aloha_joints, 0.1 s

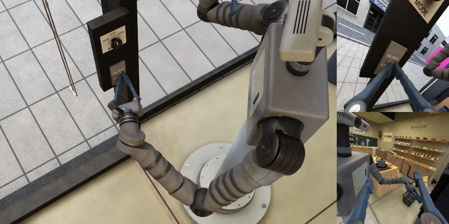R joints 44 28 29 136 -92 116 -52, 281 -186 1311, 5 99 -12, 95 -1 33, 124. L joints 23 16 -20 107 -113 65 -44, 552 -27 1033, 30 -95 -7, -89 -31 35, 0. Camera 347 675 2228, 2 -45 -89, -99 -15 5
[0.403, 0.288, -0.345, 1.860, -1.964, 1.140, -0.776, 0.00, 0.766, 0.488, 0.501, 2.368, -1.604, 2.031, -0.906, 1.00]

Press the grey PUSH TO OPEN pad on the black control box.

[0.421, 0.272, -0.358, 1.836, -1.972, 1.133, -0.776, 0.00, 0.766, 0.488, 0.501, 2.368, -1.603, 2.030, -0.906, 1.00]
